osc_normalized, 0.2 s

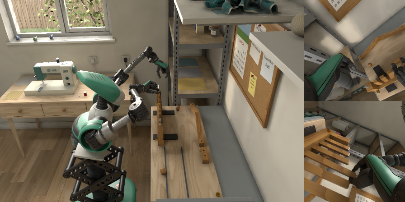R 439 279 257, 95 2 -32, -2 100 0, 8, tips 15 30 125, 16 60 126, 7 45 64, -10 42 57, -22 42 51. L 472 411 308, -1 0 -100, -100 1 1, 16, tips 15 -25 125, 16 -69 125, 6 -43 74, -10 -40 66, -21 -39 60. Base. Camera 429 -1370 1185, -2 85 -52, 100 1 -3

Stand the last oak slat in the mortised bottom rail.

[-0.022, 0.002, -0.016, -0.001, -0.036, 0.000, 1.00, 0.000, 0.000, 0.000, 0.000, 0.000, 0.000, 0.000, 0.000, 0.000, 0.000, 0.000, 0.000, 0.000, 0.000, 0.000, 0.000, 0.000, 0.000, 0.000, 0.000, 0.000, 0.67, 0.000, 0.000, 0.000, 0.000, 0.000, 0.000, 0.000, 0.000, 0.000, 0.000, 0.000, 0.000, 0.000, 0.000, 0.000, 0.000, 0.000, 0.000]
